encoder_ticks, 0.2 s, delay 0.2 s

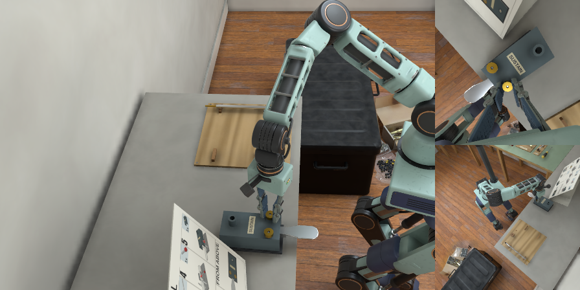R joints 9 56 78 107 121 -71 6, 374 322 905, 1 1 -100, 99 -13 1, 22. Torso joints 309. Base. Camera 113 1066 1957, 33 -63 -71, -92 -39 -9
2154,2685,2940,3260,3421,1240,2116,22,309,0,0,2048

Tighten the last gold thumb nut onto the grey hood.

2150,2654,2913,3262,3451,1269,2312,14,309,0,0,2048
